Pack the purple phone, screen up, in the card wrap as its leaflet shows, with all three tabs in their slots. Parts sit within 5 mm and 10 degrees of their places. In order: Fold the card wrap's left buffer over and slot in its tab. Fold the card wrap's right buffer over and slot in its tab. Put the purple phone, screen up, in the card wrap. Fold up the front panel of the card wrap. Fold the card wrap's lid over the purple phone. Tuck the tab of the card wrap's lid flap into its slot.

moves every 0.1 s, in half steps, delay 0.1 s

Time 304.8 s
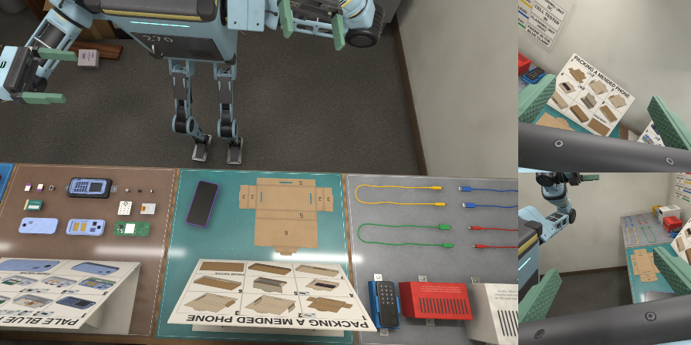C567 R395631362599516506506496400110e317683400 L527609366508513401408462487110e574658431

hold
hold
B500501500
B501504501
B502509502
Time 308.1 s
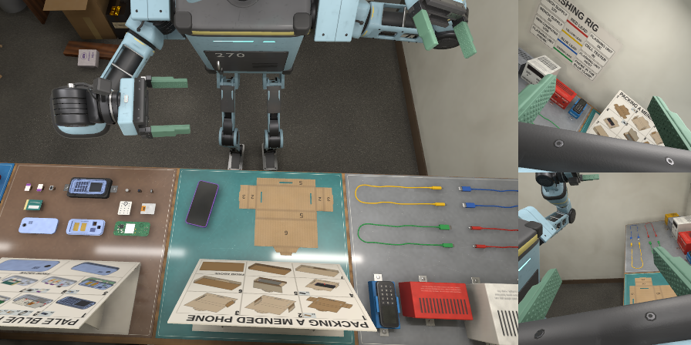C567 R462631344598516515515496401110e381683374 L593609360518513402410462479110e634658430

E432559
E452542
hold
hold
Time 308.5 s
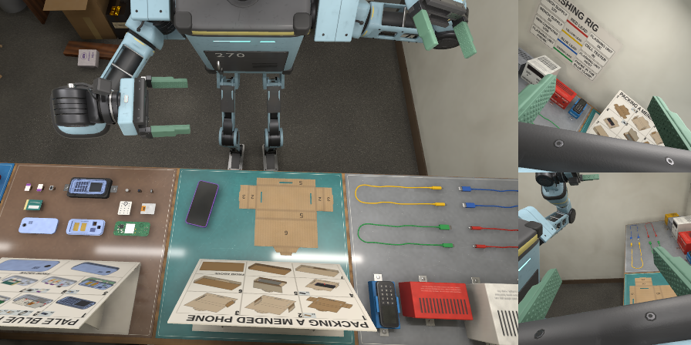C567 R462631344598516515515496401110e381683374 L593609360517513402410462479110e634658430

hold
hold
hold
hold
R519524496505514505492 L500500500500500500460
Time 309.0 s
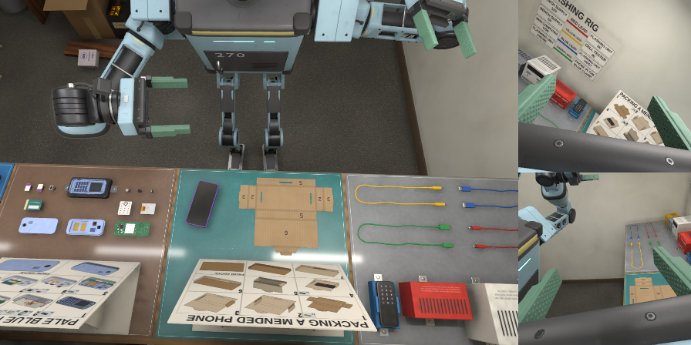C567 R462631344598516515515496401110e381683374 L593609360517513402410462479110e634658430

R537548493511528511484 L500500500500500500460
R541556491512532514500 L500500500500500500460
R542554489512532514493 L500500500500500500460
R542554489512534514500 L500500500500500500460
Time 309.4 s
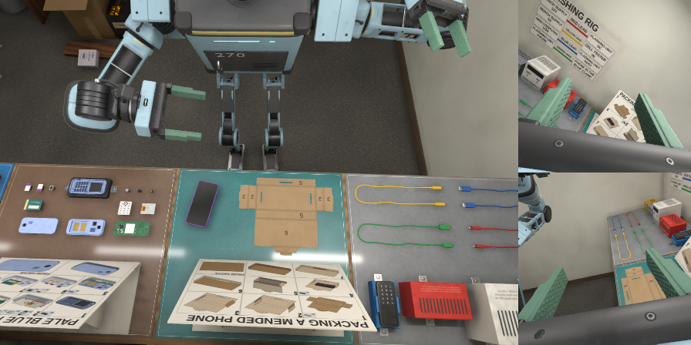C567 R471642342597525494493505400087e377685378 L593609360517513402410462479061e634658430

R540556489513534512492 L500500500500500500460
R539556491513532512500 L500500500500500500460
R541558491512532514492 L500500500500500500468
R542556489512534514500
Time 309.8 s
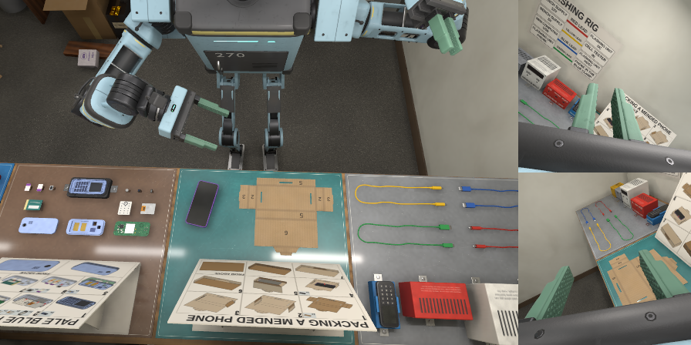C567 R480655340590535473467512406071e376684379 L593609360518513402410462479004e634658430

R540556489514534514492
R540556489514532514500
R538558489512532514492
R537556491512534514500
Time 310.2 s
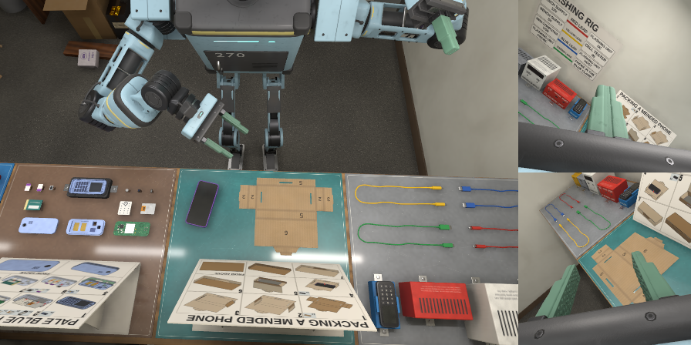C567 R489667338576548456444517419055e384685373 L593609360518513402410462479000e634658430

R538556489512534514492
R538558489512534514500
R536558488512534514493
R536558488512532514500
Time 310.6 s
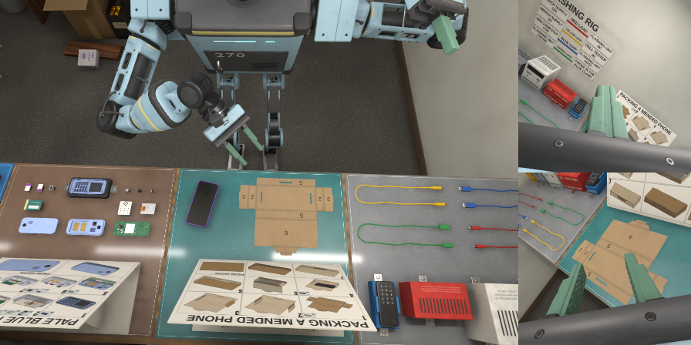C567 R497680335558559444423517438040e399687367 L593609360518513402410462479000e634658430

R536558488512532516492
R534560488512532516500
R534560488512532514500e569496485
R532560488513534512500e561476482
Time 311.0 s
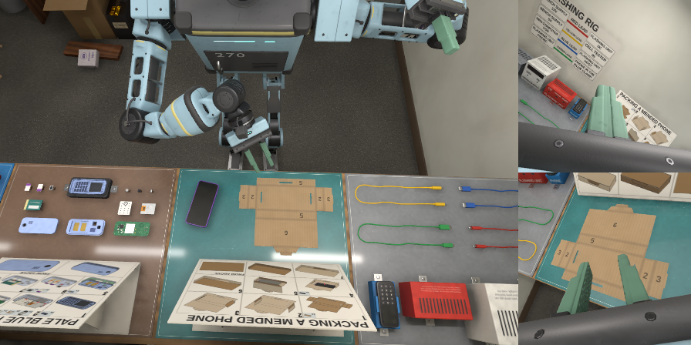C567 R505693332536570439409513461032e415688364 L593609360518513402410462479000e634658430

R530558488512534514500e557460479
R526560485512532514500e557460483
R522562483512532514500e558466487
R518562482513532512500e558466491
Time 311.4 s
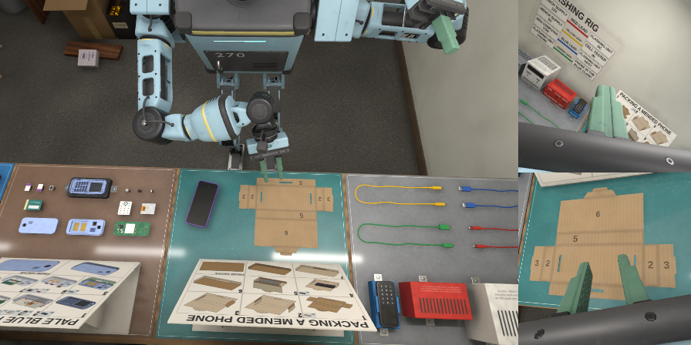C567 R511707329513578439401505486032e429680360 L593609360518513402410462479000e634658430

R512558483511530511500e553470495
R505534489507520507500e533482498
hold
R500500500
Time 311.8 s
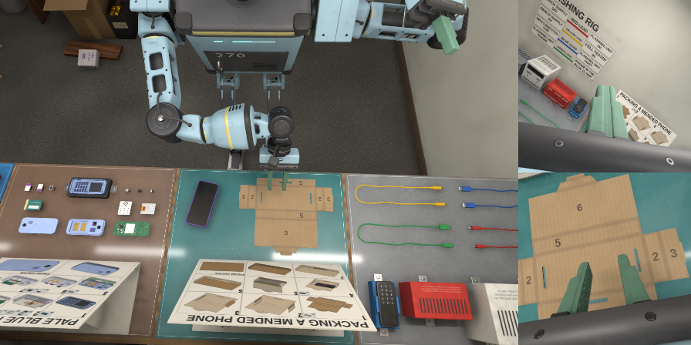C567 R513715327499582443400500502032e436676359 L593609360518513402410462479000e634658430

hold
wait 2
L501496496498500502500
L501492492493500505500
L500488486491500507500
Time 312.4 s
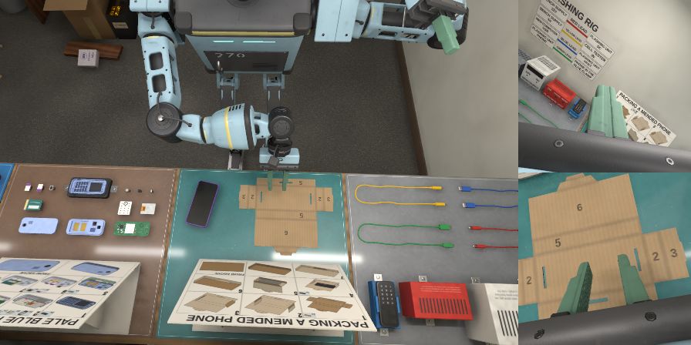C567 R513715327499582443400500501032e436676359 L593608359517512402410461479000e634658430

L500486482489500509500
L501482480487502510500
L501478476484502512500e498508488
L502476472480502514500e498512488
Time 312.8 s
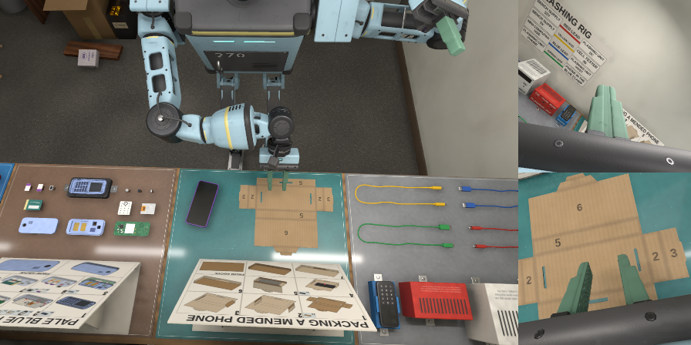C567 R513715327499582443400500501032e436676360 L593605355516504401413453484000e634658428

L502472470478504515500e497512490
L500472468476504515500e498514488
L500468468474504515500
L496468467472508515500
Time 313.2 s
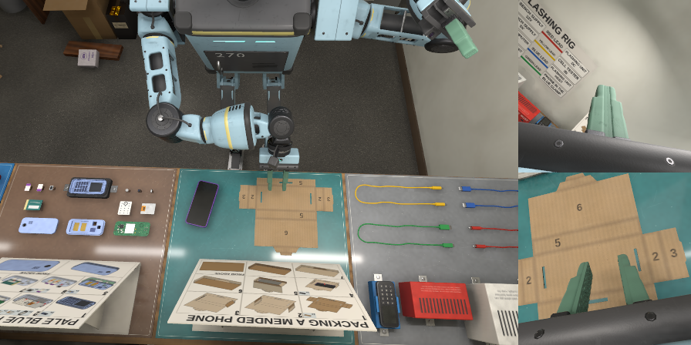C567 R513714327499582443400500501032e436676360 L593599348514489402419441495000e633661426

L492470467472510515500
L488472466472512513500e494514481
L484474466470514510500e495520479
L478478467471516508500e495522479
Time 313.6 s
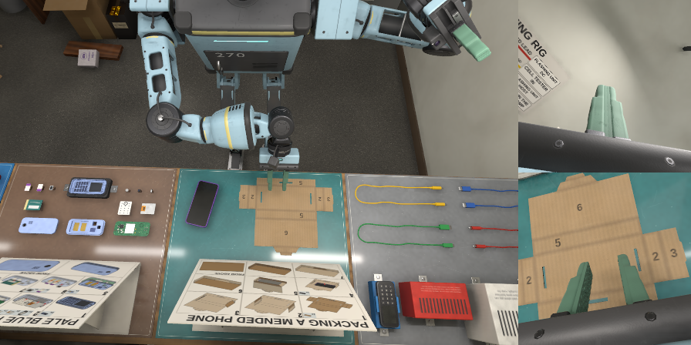C567 R513715327499582443400500501032e436676359 L592592341509469405426435515000e633663423

L470484468471520504500e494518483
L460490469472524500500e492518481
L447500469476528497500e494520481
L437510472479530493500e493518479
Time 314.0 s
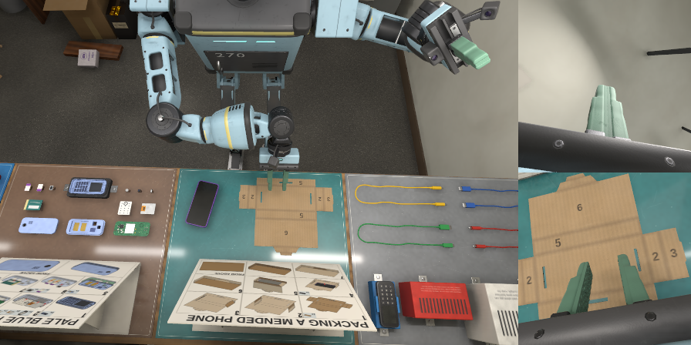C567 R513715327499582443400500501032e436676359 L584589333495450414432439540000e631667419

L427524475483532490500e492514481
L418540476488536484500e492514483
L408556480492540481500e492514483
L401572483499542476500e492514481
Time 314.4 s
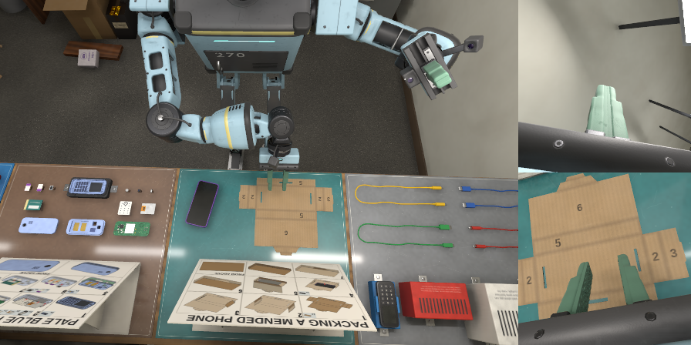C567 R513715327499582443400500501032e436676360 L567596327468442425440451563000e629670414

L399586489504542472500e490510481
L398598495508540469500e492506483
L401612504515540464500e494504485
L410622511519538462500e496502487
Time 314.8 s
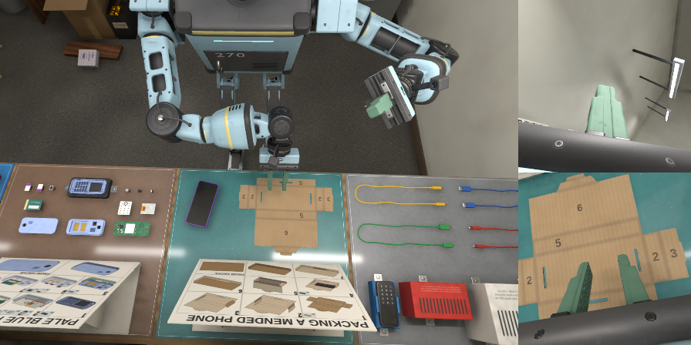C567 R513715327499582443400500501032e436676360 L544616325435456438453460578000e627672410

L422628514525534461500e496496487
L433630518527528459500e496494487
L449632518530522455500e499490490
L465632518532516456500e501488492
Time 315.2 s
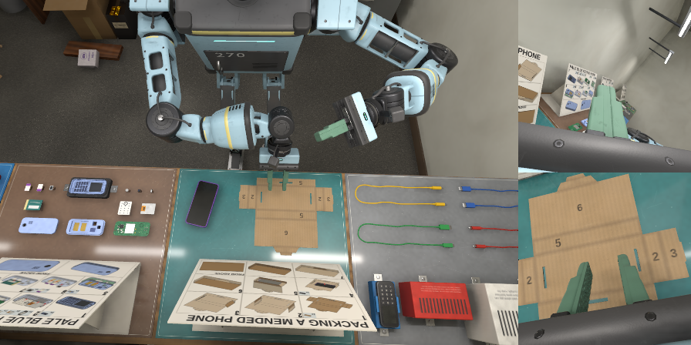C567 R513715327499582443400500501032e436676360 L527645328413491451459457581000e627672407

L484628516532508456500e501486494
L498624514532502456500e499488494
L513618510530496455500
L526612505528490457500
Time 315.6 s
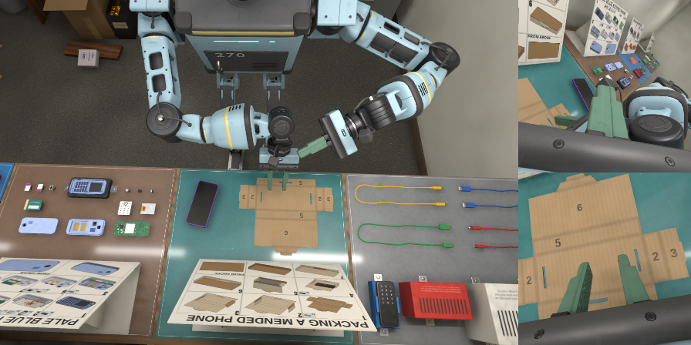C567 R513714327499582443400500501032e436676360 L524673331415531458448453571000e626669406

L536602503525484459500
L544590500523480461500e499490494
L551582494519478462500e501486494
L558572491514474466500e501486496
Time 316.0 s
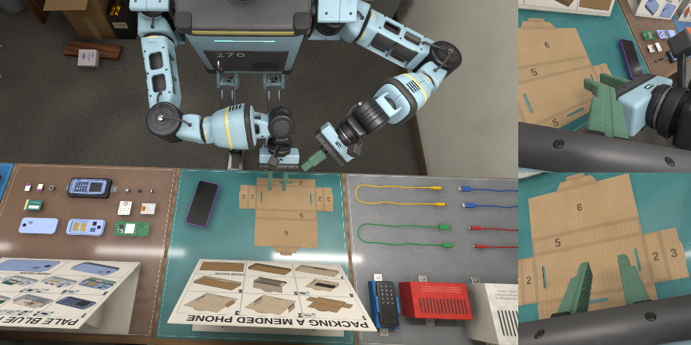C567 R513715327499582443400500501032e436676360 L533695331434562457426460555000e627667406

L560560491512472467500e500492498
L560550491510472471500e500492498
L558542491506472472500e502488498
L558534489503472474500e502492498
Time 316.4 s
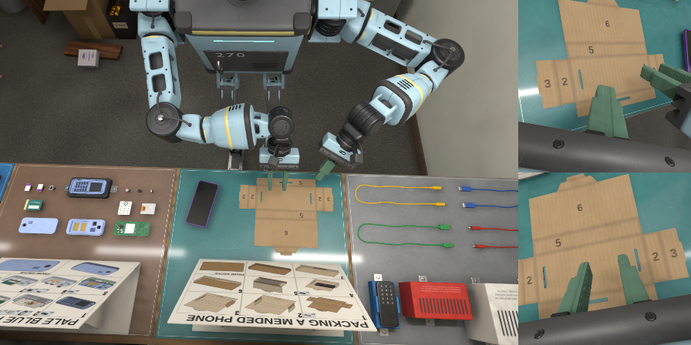C567 R513715327499582443400500501032e436676360 L546708330460578452409475534000e627665405

L554526489501474478500e500496498
L550520490498476482500e500498500
L545514492498478484500e502494500
L539510493498480486500e500496498
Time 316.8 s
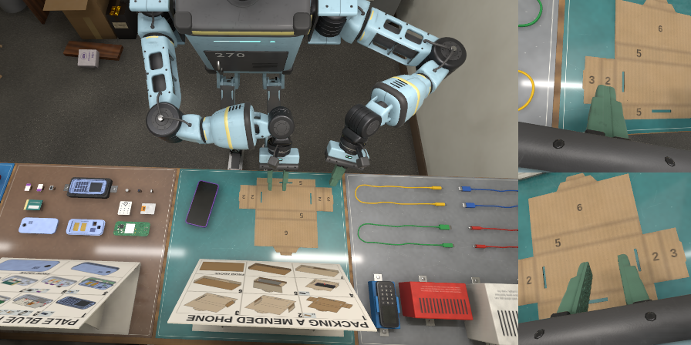C567 R513715327499582443400500501032e436676360 L558713327483583447402490516000e627664405

L533508494496484487500e502496500
L527506495497486492500
L523502497497490494500
L516500498497492494500
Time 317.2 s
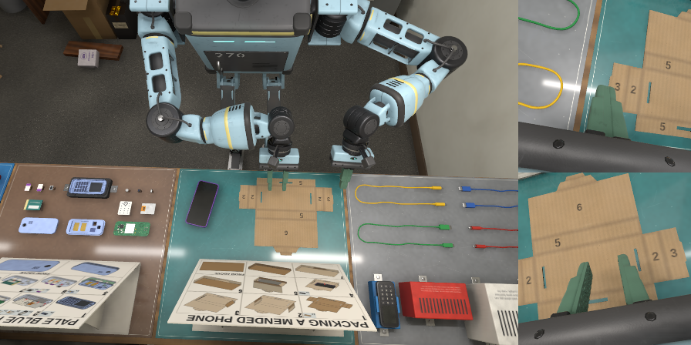C567 R513715327499582443400500501032e436676359 L565714326496582443400498504000e627663405

L508502499
L502500498
hold
hold
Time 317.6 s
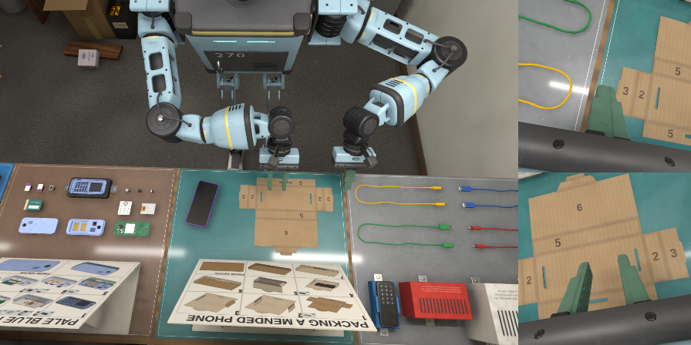C567 R513715327499582443400500501032e436676359 L567715326499582443400500501000e627664405

hold
R497510492e494490497 L495510489
R492522485e491484495 L491522479
R490528483e492494497 L489528476
R494528487e496506501 L490530481
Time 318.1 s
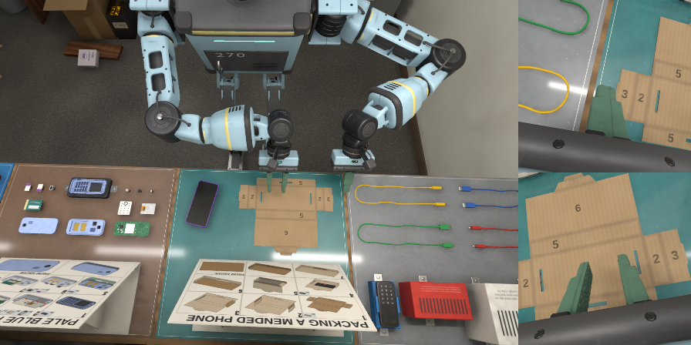C567 R512718325499582443400500501032e435674359 L565718323499582443400500501000e625666402

R497530492 L492532485
R499530494 L493534489
R499532496 L495536493
R498530498 L499534496
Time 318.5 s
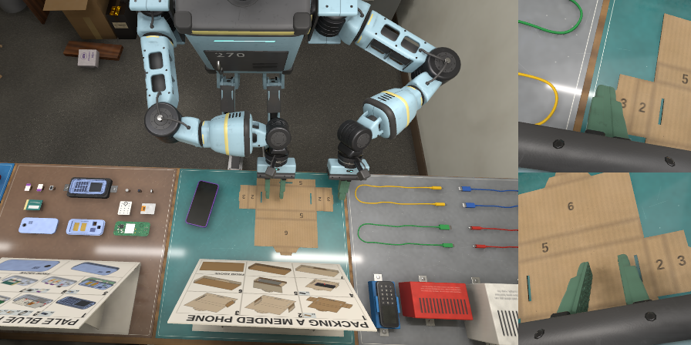C567 R511724323499582443400500501032e434677360 L564725320499582443400500501000e623669399

R498526500 L498524498
R500520500 L498516500
R500518500 L500512500
R500516500 L502512500
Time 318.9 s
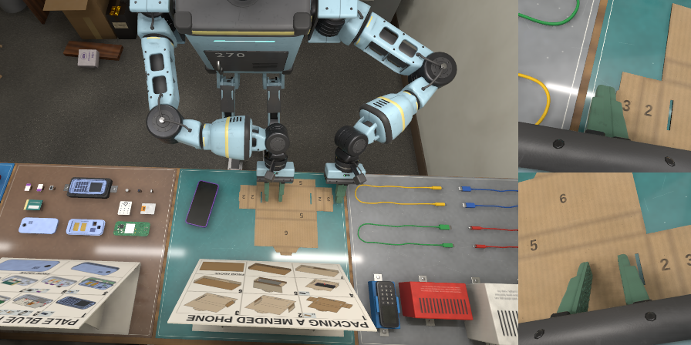C567 R511730322499582443400500501032e434679360 L563730319499582442400500501000e623671399

L502512500
hold
hold
L496508501e497494492
